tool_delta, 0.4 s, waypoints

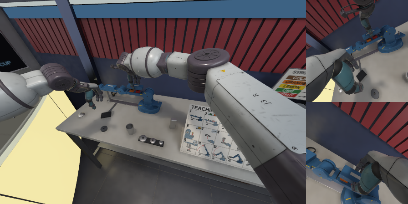R -148 417 729, 0 100 0, 28 0 96, 39, tips 21 29 153, 30 88 154, 5 89 154. L -349 401 490, 1 100 -1, -5 -1 -100, 54, tips 21 -21 153, 30 -95 155, 6 -95 155. Base. Head 3 39. Camera 1482, 0 63 78, 100 0 0

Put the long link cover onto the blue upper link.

R506499517500501498485t501517496i500489497m500494498 L500500500500500500501t500500500i500500500m500500500 B500500500
